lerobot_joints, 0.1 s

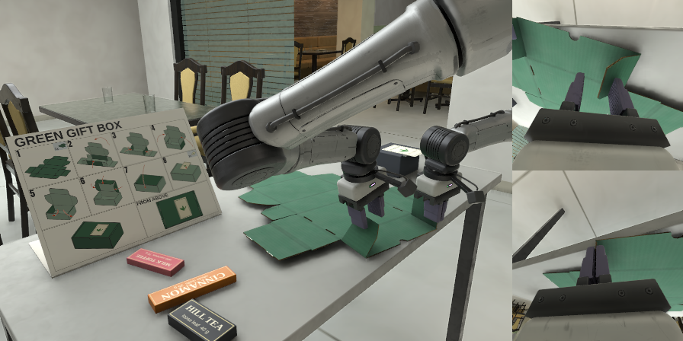R joints 48 24 -92 110 42 -90 85, 345 -46 36, 8 -8 -99, -7 99 -8, 2. L joints 49 47 -86 119 56 -66 78, 365 141 72, 2 -26 -96, -9 96 -26, 42. Torso joints 415. Base. Camera -226 707 458, 84 -43 -33, -46 -89 -3
{"right_j1.pos": 47.6, "right_j2.pos": 23.6, "right_j3.pos": -92.2, "right_j4.pos": 110.0, "right_j5.pos": 42.3, "right_j6.pos": -90.3, "right_j7.pos": 84.8, "right_grip.pos": 2, "left_j1.pos": 48.5, "left_j2.pos": 46.9, "left_j3.pos": -86.0, "left_j4.pos": 118.9, "left_j5.pos": 55.6, "left_j6.pos": -66.0, "left_j7.pos": 78.3, "left_grip.pos": 44, "t1.pos": 414.5, "forward.pos": 0.0, "left.pos": 0.0, "turn_left.pos": 0.0}

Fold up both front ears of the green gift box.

{"right_j1.pos": 47.6, "right_j2.pos": 23.6, "right_j3.pos": -92.3, "right_j4.pos": 110.2, "right_j5.pos": 41.8, "right_j6.pos": -90.3, "right_j7.pos": 85.1, "right_grip.pos": 3, "left_j1.pos": 46.5, "left_j2.pos": 45.1, "left_j3.pos": -86.8, "left_j4.pos": 115.5, "left_j5.pos": 54.5, "left_j6.pos": -59.8, "left_j7.pos": 77.1, "left_grip.pos": 44, "t1.pos": 414.1, "forward.pos": 0.0, "left.pos": -0.1, "turn_left.pos": 0.0}
